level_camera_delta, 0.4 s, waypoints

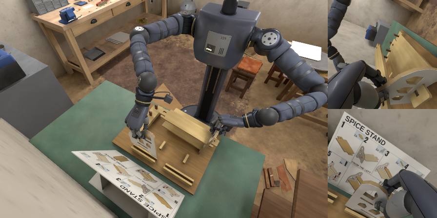R -92 593 350, 9 99 -7, -55 -1 -84, 2, tips 15 36 124, 24 53 125, 6 53 126, -10 41 59, -20 38 54. L 234 670 403, -47 84 -28, 79 26 -55, 2, tips 14 -39 124, 24 -56 125, 7 -56 125, -10 -42 57, -21 -38 54. Base. Camera 1653, -1 77 63, 100 1 0

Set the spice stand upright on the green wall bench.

R496476516500527502498t506540477i495482491m498478487r500500499l501500500 L501504500500500499498t506462478i495520490m498518490r500500499l501500500
